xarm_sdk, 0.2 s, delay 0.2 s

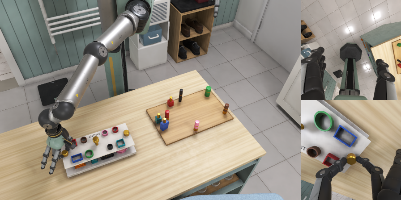R -170 -845 88, 1 1 -100, -39 -92 -1, 21, tips 0 -19 146, 23 104 128, 0 20 149, -23 102 129. L 484 29 315, 0 0 -100, 0 -100 0, 126, tips 0 76 145, 23 -74 147, 0 -74 147, -23 -74 147. Base. Camera 255 -1425 1122, -6 66 -75, 100 10 0
right.set_servo_cartesian([-170.2, -844.7, 88.1, -179.5, -0.1, -22.9])
right.set_gripper_position(141)
right.move_thumb(0.0, -18.6, 145.7)
right.move_index(23.0, 103.8, 127.9)
right.move_middle(0.0, 20.0, 149.1)
right.move_ring(-23.0, 102.4, 128.9)
left.set_servo_cartesian([484.2, 29.2, 315.1, -179.9, 0.1, 0.0])
left.set_gripper_position(850)
left.move_thumb(0.0, 75.7, 144.9)
left.move_index(23.0, -74.1, 146.5)
left.move_middle(0.0, -74.1, 146.5)
left.move_ring(-23.0, -74.1, 146.5)
base.move(0.0, 0.0, 0.0)

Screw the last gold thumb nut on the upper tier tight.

right.set_servo_cartesian([-169.6, -846.9, 88.1, -179.9, -0.3, -16.9])
right.set_gripper_position(155)
right.move_thumb(0.0, -19.7, 145.8)
right.move_index(23.0, 103.2, 128.4)
right.move_middle(0.0, 21.1, 149.1)
right.move_ring(-23.0, 101.9, 129.3)
left.set_servo_cartesian([484.3, 29.0, 315.2, -179.8, 0.1, 0.0])
base.move(0.0, 0.1, 0.0)
